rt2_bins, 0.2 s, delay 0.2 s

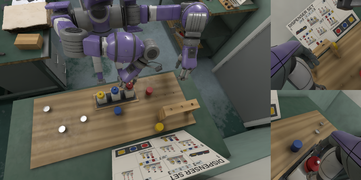R 469 76 163, 1 1 -100, 28 -96 -1, 33, tips 16 21 124, 24 69 125, 6 70 125, -10 43 56. L 492 322 240, 0 0 -100, -98 19 0, 50, tips 15 -14 124, 24 -79 125, 6 -79 125, -10 -40 66. Base. Camera 767 -14 766, -39 17 -90, 26 96 7

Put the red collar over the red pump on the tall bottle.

0 128 128 128 128 128 142 155 128 126 128 128 129 128 128 129 128 128 128 128 128 128 128 128 128 128 122 128 128 128 128 128 128 128 128 128 128 128 128 128 128 128
